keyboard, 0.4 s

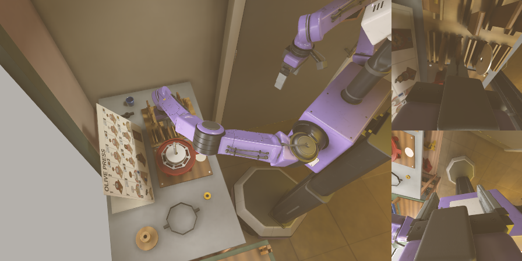R 350 653 626, 0 100 0, 70 0 71, 94. L -121 989 630, 0 100 0, 95 0 32, 8. Base. Camera 1085, 2 86 52, 100 -2 0

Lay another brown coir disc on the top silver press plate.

L> d3 r70 s17 k4 q1 j7 x7
